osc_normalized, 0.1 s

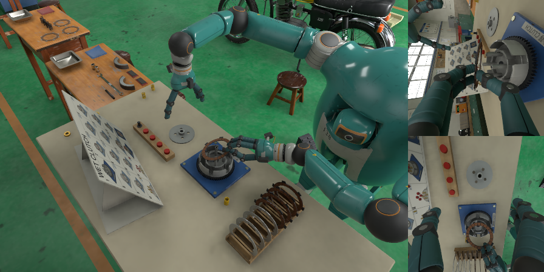R 525 -378 202, -1 -1 -100, -98 -19 1, 126, tips 0 -75 146, 12 74 147, -12 74 147. L 455 -179 128, 63 -73 -24, -15 19 -97, 0, tips 0 7 144, 12 -7 146, -12 -7 146. Base. Camera 863 310 848, -36 -59 -72, -86 51 1

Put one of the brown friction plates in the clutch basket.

[0.000, 0.000, 0.000, 0.000, 0.000, 0.000, -1.00, 0.000, 0.000, 0.000, 0.000, 0.000, 0.000, 0.000, 0.000, 0.000, 0.000, 0.000, 0.000, 0.000, 0.000, 0.000, 1.00, 0.000, 0.000, 0.000, 0.000, 0.000, 0.000, 0.000, 0.000, 0.000, 0.000, 0.000, 0.000]
